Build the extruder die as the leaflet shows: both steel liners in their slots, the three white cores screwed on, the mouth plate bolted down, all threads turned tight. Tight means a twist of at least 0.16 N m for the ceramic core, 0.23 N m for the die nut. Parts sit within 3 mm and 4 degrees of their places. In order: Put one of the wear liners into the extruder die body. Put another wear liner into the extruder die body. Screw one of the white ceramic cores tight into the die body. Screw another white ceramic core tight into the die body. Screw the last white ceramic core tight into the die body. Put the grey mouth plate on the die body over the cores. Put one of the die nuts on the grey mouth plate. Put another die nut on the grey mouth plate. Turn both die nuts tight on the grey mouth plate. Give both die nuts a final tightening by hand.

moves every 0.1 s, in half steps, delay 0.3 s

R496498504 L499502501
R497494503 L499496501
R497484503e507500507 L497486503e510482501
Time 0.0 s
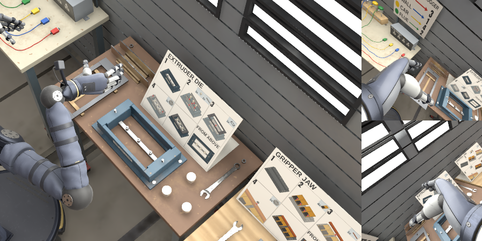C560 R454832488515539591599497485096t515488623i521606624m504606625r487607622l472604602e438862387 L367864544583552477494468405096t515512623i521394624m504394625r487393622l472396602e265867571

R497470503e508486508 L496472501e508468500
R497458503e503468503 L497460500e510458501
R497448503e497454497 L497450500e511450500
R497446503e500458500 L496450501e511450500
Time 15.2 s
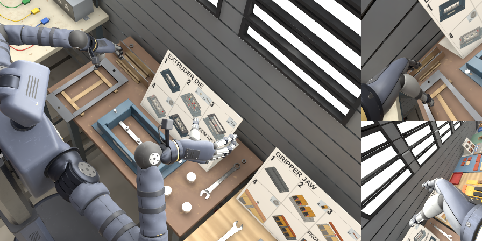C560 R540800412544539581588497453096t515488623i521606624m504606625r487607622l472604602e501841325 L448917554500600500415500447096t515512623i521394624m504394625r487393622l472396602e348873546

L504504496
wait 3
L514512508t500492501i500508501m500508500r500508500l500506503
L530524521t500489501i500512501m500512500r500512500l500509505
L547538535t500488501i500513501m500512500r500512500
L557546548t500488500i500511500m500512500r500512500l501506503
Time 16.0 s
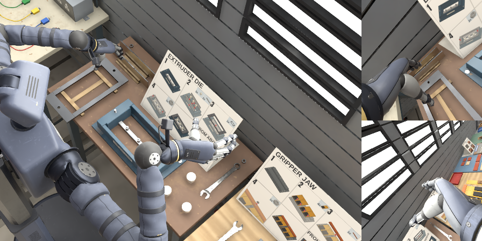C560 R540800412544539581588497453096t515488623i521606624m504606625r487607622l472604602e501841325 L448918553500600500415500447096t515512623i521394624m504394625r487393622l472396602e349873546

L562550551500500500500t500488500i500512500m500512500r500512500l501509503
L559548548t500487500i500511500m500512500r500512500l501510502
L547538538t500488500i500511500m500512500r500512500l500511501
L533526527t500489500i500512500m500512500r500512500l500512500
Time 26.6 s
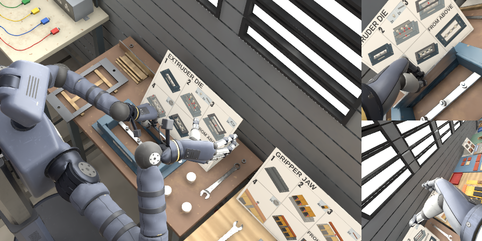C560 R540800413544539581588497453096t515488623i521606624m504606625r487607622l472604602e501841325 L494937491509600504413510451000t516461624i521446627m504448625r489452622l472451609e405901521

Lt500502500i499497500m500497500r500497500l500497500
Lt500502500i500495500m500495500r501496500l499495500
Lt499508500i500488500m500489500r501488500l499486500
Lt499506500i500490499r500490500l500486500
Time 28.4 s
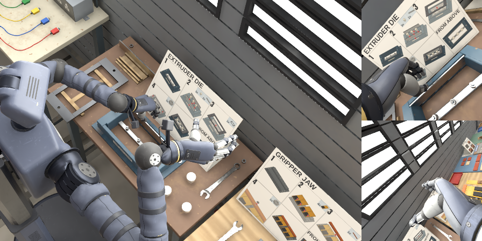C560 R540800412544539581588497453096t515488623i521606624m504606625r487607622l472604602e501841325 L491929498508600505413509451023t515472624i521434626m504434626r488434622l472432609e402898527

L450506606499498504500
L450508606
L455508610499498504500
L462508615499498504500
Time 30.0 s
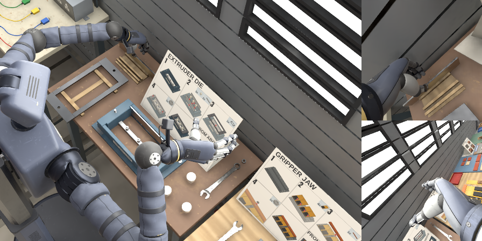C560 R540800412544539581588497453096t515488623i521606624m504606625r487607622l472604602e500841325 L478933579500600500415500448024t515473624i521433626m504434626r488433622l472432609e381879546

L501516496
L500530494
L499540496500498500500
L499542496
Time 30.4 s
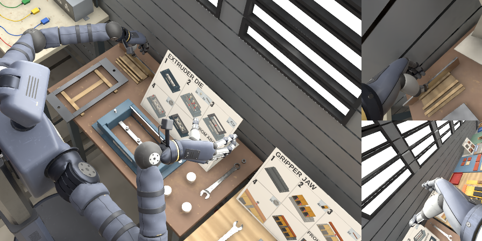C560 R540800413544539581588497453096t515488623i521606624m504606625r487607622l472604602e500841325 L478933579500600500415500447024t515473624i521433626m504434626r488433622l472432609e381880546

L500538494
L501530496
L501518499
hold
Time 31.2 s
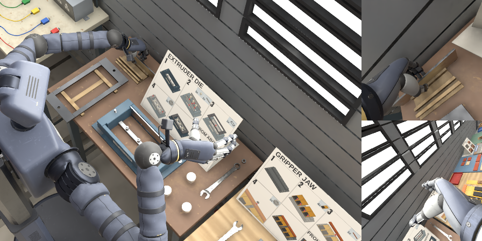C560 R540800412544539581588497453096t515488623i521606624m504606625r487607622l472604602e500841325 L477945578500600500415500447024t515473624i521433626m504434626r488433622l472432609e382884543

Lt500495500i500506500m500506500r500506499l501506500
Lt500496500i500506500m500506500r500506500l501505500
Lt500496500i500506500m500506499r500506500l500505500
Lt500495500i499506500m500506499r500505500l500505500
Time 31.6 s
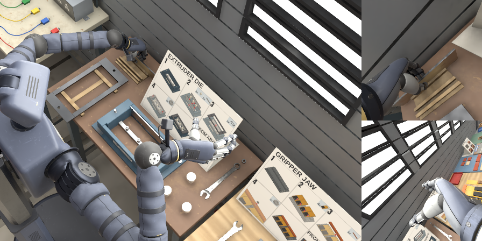C560 R540800412544539581588497453096t515488623i521606624m504606625r487607622l472604602e500841325 L477945578500600500415500447011t515467624i521440626m504441626r488440622l472438609e382884543

Lt500495500i499504500r500505500l500505500
Lt501487495i499508496m500503498r500505500l500506500
Lt503473487i499515492m500506496
Lt505463479i499521489m500510494
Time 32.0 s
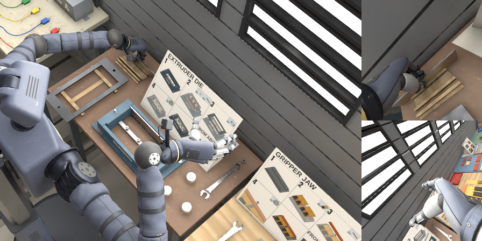C560 R540800412544539581588497453096t515488623i521606624m504606625r487607622l472604602e500841325 L477945578500600500415500447003t515464625i521444627m504447626r488447622l472444609e382884543

Lr501506497
Lt504466482i499522490m501511495r501507496l500501500
hold
L500500497
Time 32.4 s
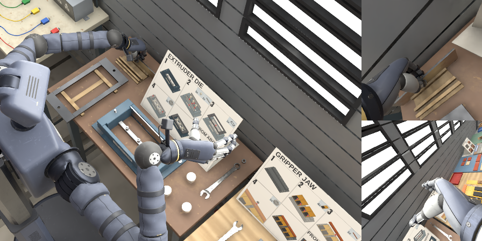C560 R540800413544539581588497453096t515488623i521606624m504606625r487607622l472604602e500841325 L477945578500600500415500447000t516460623i520445625m503447625r488449623l472449609e382884543

hold
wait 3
L499500496
hold
hold
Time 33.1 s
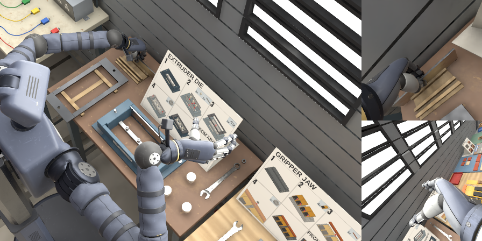C560 R540800413544539581588497453096t515488623i521606624m504606625r487607622l472604602e500841325 L477945578500600500415500447000t516461624i520445626m504447625r487450622l472449609e382884543

hold
L500476497
L500452497
L503430497t503466481i499522489m501510494r501505498
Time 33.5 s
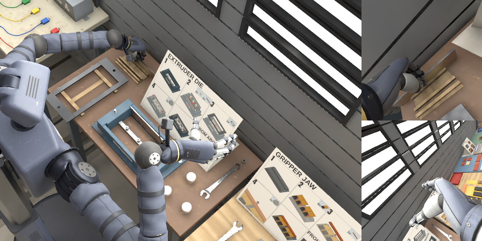C560 R540800413544539581588497453096t515488623i521606624m504606625r487607622l472604602e500841325 L477945578500600500415500447000t516461624i520445626m504447625r487450622l472449609e381884543

L500424492e480466517
L490428484e469468517
L477440475e458476514
L458456458500500503500e438482511
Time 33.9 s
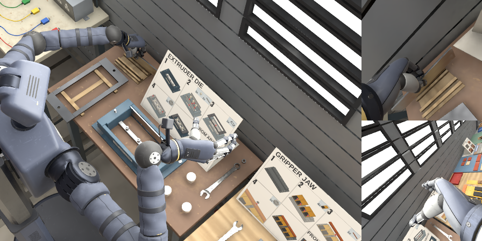C560 R540800413544539581588497453096t515488623i521606624m504606625r487607622l472604602e500841325 L477937578500600500415500447000t516460624i520444626m504448625r488452621l472449609e380882545

L443464443e422482507
L435480435501500501500t501467481e415484503
L434490431501500501500e415484497
L436498422e421486494
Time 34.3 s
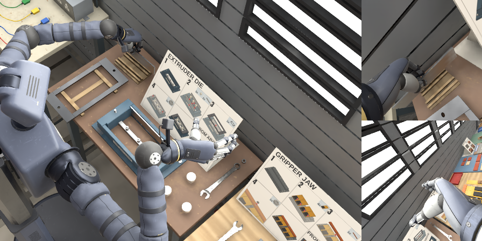C560 R540800413544539581588497453096t515488623i521606624m504606625r487607622l472604602e500841325 L472924573500600500415500447000t516461624i522445626m504448625r488451622l472449609e373876548

L446496418500500503500e431484493
L460498409e451490493
L476498405501502504500
L494498401
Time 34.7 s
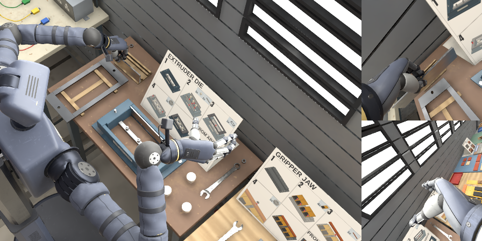C560 R540800413544539581588497453096t515488623i521606624m504606625r487607622l472604602e501841325 L457922559500600502416500446000t516461623i522445626m504448625r488451622l472449609e358874547

L510498400501500501500
L523500401501500501500
L531498404t500467482
L535498405501500504500
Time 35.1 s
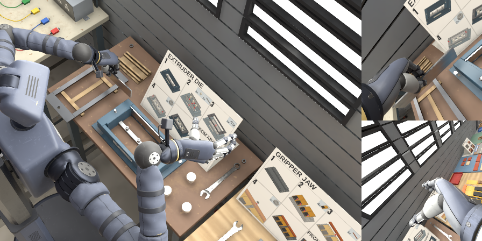C560 R540800413544539581588497453096t515488623i521606624m504606625r487607622l472604602e501841325 L451921540498600503415500447000t516461623i522445626m504448625r488451622l472449609e356876546

L537498404e562528486
L535498405e561526482
L537498407501500501500e561528476
L535498405e564526470
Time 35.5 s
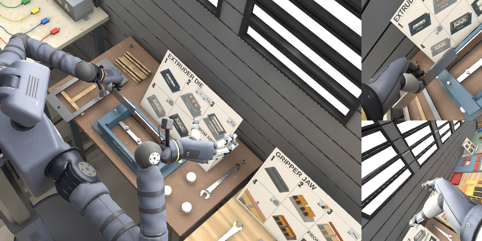C560 R540800413544539581588497453096t515488623i521606624m504606625r487607622l472604602e501841325 L456921519497600504415499447000t516461623i522445626m504448625r488451622l472449609e371886543

L537496407501500501500e564522465
L537498407e562522460
L534500410501500501500e557518458
L530502419e544514462
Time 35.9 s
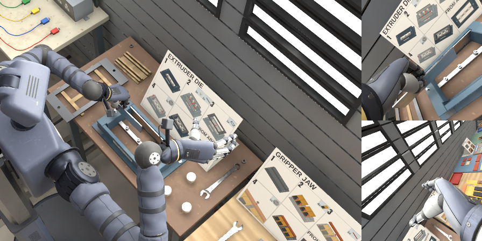C560 R540800413544539580588497453096t515488623i521606624m504606625r487607622l472604602e501841325 L464921499496600504416499446000t516461623i522445626m504448625r488451622l472449609e391893536

L524504434501500501500e530510470
L516512453
L511518472
L506514486
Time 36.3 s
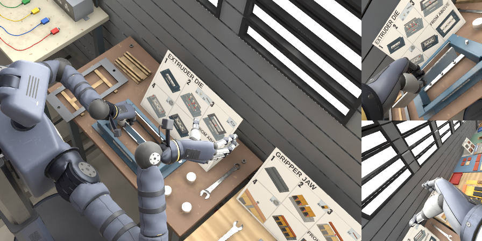C560 R540800412544539581588497453096t515488623i521606624m504606625r487607622l472604602e501841325 L471922481495600505416499446000t516461623i522445626m504448625r488451622l472449609e408897523

hold
hold
Lt499467483r501505497
hold
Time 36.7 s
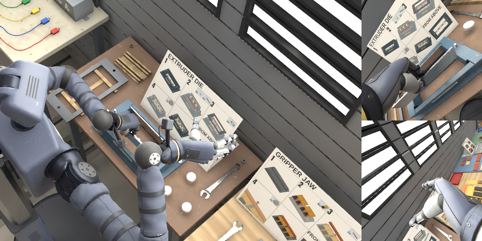C560 R540800413544539581588497453096t515488623i521606624m504606625r487607622l472604602e501841325 L473925474494600506416498446000t516461623i522445626m504448625r488451622l472449609e412899518

L500506497503502497500
L499512496507504496500
L497516494508506494500
L497516494507506493500
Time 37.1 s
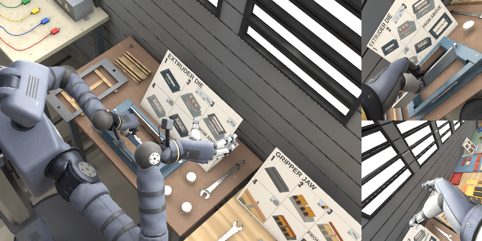C560 R540800413544539581588497453096t515488623i521606624m504606625r487607622l472604602e501841325 L473925474495600506416499446000t516461624i522445626m504448625r488451621l472449609e411900518

L497516494507504493500
L496514493508504494500
L490510487
L487504482
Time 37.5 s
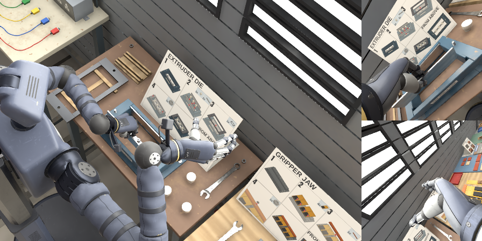C560 R540800413544539581588497453096t515488623i521606624m504606625r487607622l472604602e501841325 L473928474499599511414505450000t516461624i522445626m504448625r488451621l472449609e410900519

L486500477
L487498476
L497498480
L507500484500500500500
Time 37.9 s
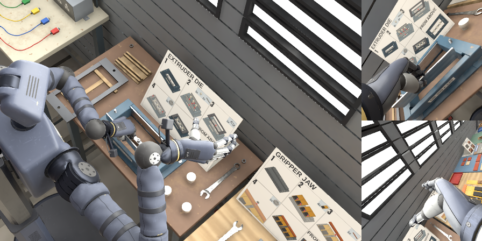C560 R540800413544539581588497453096t515488623i521606624m504606625r487607622l472604602e501841325 L471931472502599515413509451000t516461624i522445626m504448625r488451621l472449609e409902518

L511500486499500499500
L510502487e489496514
L506504492496500496500e477498523
L501508496493500493500e466502528
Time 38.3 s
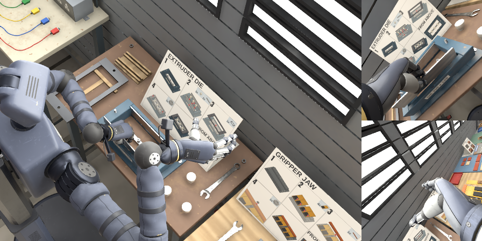C560 R540800413544539581588497453096t515488623i521606624m504606625r487607622l472604602e501841325 L470931468502599514413509451000t516461624i522445626m504448625r488451621l472449609e410903515

L500510497493500493500
L501510499493500493500
L501512499
L503514497500502500500
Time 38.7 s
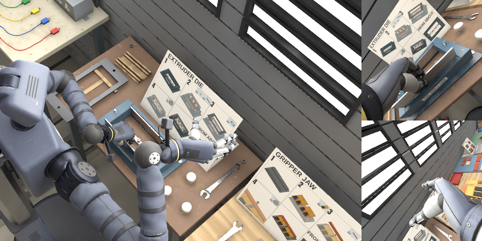C560 R540800413544539581588497453096t515488623i521606624m504606625r487607622l472604602e501841325 L470932467505599511414510451000t515461624i522445626m504448625r488451621l472449609e409903515

L503516497
L503516497501500501500
L503510497
hold
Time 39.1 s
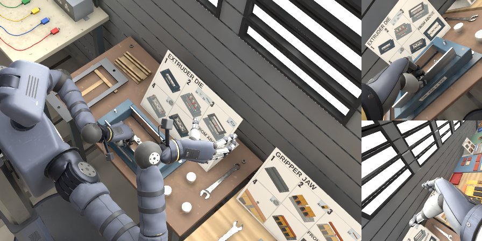C560 R540800413544539581588497453096t515488623i521606624m504606625r487607622l472604602e501841325 L470935468508599509414511451000t515461624i522445626m504448625r488451621l472449609e406904517

L501500499
hold
L501504499t498474488i498517492m501508496r501503499
Lt499491497i499506498m500503499r500501500
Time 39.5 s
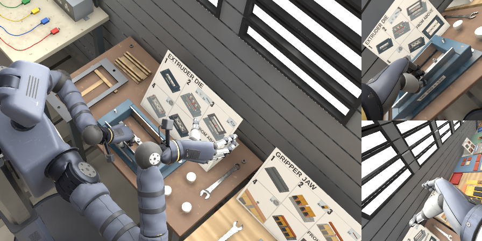C560 R540800412544539581588497453096t515488623i521606624m504606625r487607622l472604602e501841325 L470937468507599509414511451000t515461624i522445626m504448625r488451621l472449609e405905516

Lt500501500i500499500m500499500r500499500l500499500
Lt500502500i500498500m499498500r500498500l500497500
Lt500504500i500497500m500497499r500496500l500496500
Lt500505500i500497499m500496499r500496500l500495500
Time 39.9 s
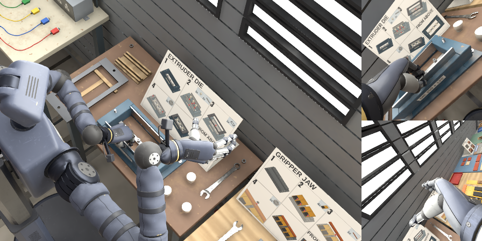C560 R540800412544539581588497453096t515488623i521606624m504606625r487607622l472604602e501841325 L470937468508599509414511451000t516461624i522445626m505448625r488451622l472449609e405905516

Lt500510501i500493500m500490500r500490500l500489500
Lt499511501r500492499l500491500
Lt499511501i499496500r500491500
Lt499510501r500494500l500495500
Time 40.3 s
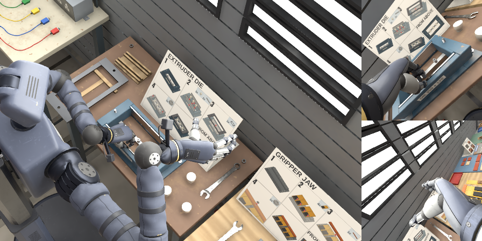C560 R540800412544539581588497453096t515488623i521606624m504606625r487607622l472604602e501841325 L470937468508599509414511451007t516464623i522441625m504443624r488446622l472445609e405905516

Lt500503501
Lt500497500
hold
Lt500496500
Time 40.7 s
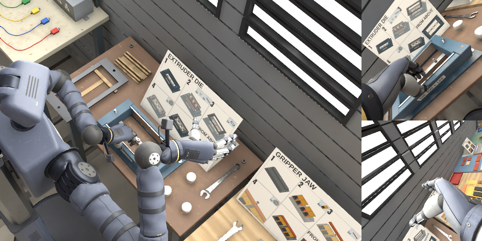C560 R540800412544539581588497453096t515488623i521606624m504606625r487607622l472604602e501841325 L470937468508599509414511451025t515475624i521436625m504436625r488436621l472435609e405905516

Lt500496500
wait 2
Lt501497499
Ri501500500r500492501l500499501
Ri502500500m501500500r500462496l502480507 Lt501497499
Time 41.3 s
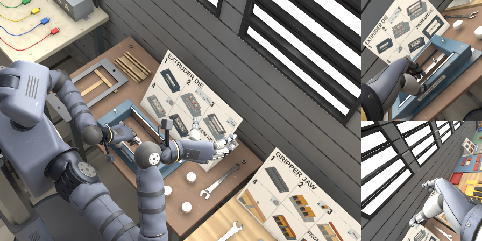C560 R540800412544539581588497453096t515488623i521606624m504606625r487607622l472604602e501841325 L470937468507599509414511451021t515472625i521436625m504436625r488435621l472434609e405905516

Rm502500500r502437471l505448499
Ri502500500m502500500r502445450l507437471 Lt500497499
Rr502472451l505457452
Rr501495472l502486460
Rl501500484 Lt500496500
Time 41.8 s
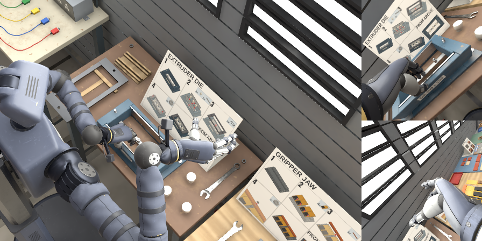C560 R540800412544539581588497453096t515488623i523606624m505606625r488554607l475567608e501841325 L470937468507599509414511451021t515471624i521436625m504436625r488435621l472434609e405905516

Rr500501497l501500498
R506516486496496496500t500508501i500489501m500492500r500500498l500500497 L503494500
R506532489487488490500t500512501i500485501m500488500 L504480501
R510544493484482487500t500512501i500486500m500488500 L506470500t500501500
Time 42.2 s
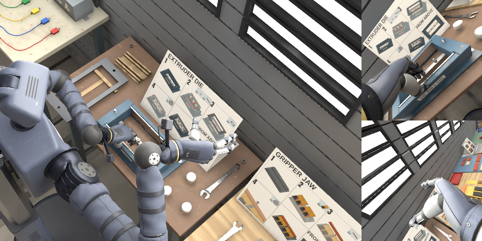C560 R540800412544539581588497453096t515488623i524605624m506606625r490540568l479539563e501841325 L470937467507599509414511451020t515471624i521436625m504436625r488435621l472434609e405905516

R513558496480480483500t500512500i500489500m500488500 L501464510503500500500e493480530
R511576494472472477500t500513500i500489500m500488500l501500500 L493460535511498497500t500503500
R507588493465466473500t500512500i500494500m500488500 L486458565520498494500
R507596493462462470500t500505500i500495500m500495500 L480464588528496492500
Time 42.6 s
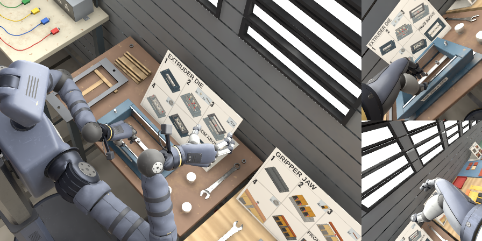C560 R541806412539544581592487462077t515500624i524590625m506594625r490540566l478539560e509856335 L471932468508599509414511451018t515469624i521436625m504436625r488435621l472434609e406904517

R507600493460462469500t500499500i500499500 L477470602534494489500e438452579
R503602494458462469500t500508499i500494499m500496499r500500499l500500499 L477472607535494487500e428446581
R496602496458462469500t499500500i500499500m500499500r500501500l500501500 L479474609534496489500e415446576
R487600499459462470500t500510499i500495499m500494499r500500499l500500499 L477474607534496489500e407446568
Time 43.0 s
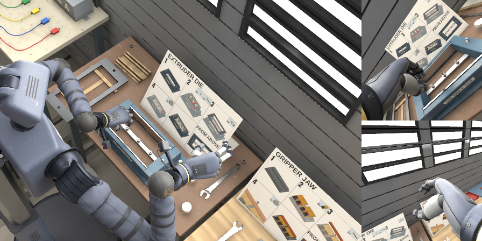C560 R542829411528559575591459498056t515511624i524581625m506583625r490540566l479539560e503890348 L466922488514595529417527452020t515471624i521436625m504436625r488435621l472434609e402895529

R483600500459462470500t500498500i500502500m500500501r500500501l500500501 L477474607534496489500e401444559
R483602503459462470500t500499500i500502500 L477476610535496487500e397444549
R484602501460460472500 L477476610535496487500e392444542
R486602500465456476500m500501500 L479476609533496487500e392444534
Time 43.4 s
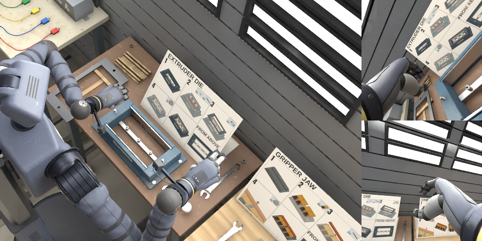C560 R540848411524573564578446533047t515516624i524577625m506579625r490540565l479539559e493901350 L462916510520584550421544458020t515471624i521436625m504436625r488435621l472434609e392888539

R490602499467452482500 L480478602530496487500e400448524
R497602497470446487500 L484482583527496490500
R500602497473442493500 L490486558520498492500
R501604496473442496500 L497496528
